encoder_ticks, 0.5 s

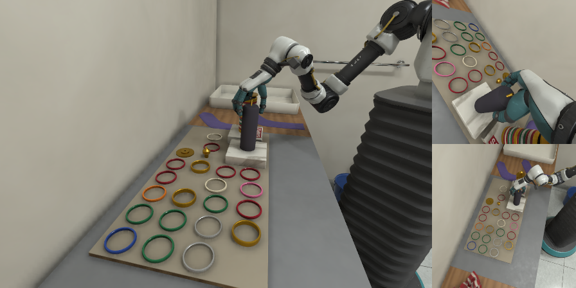R joints 18 26 115 13 -96 24, 484 -367 197, 0 -1 -100, 95 -32 0, 65, tips 14 6 124, 23 86 126, 6 86 126, -10 41 60, -22 40 54. Torso joints 392. Base. Camera 982 185 438, -49 -75 -45, -84 54 2
2250,2341,3353,2191,958,2323,65,14,6,124,23,86,126,6,86,126,-10,41,60,-22,40,54,392,0,0,2048

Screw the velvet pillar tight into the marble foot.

2285,2565,3239,2815,1059,1754,59,15,12,124,23,82,126,6,81,126,-10,41,66,-21,39,60,392,0,0,2048
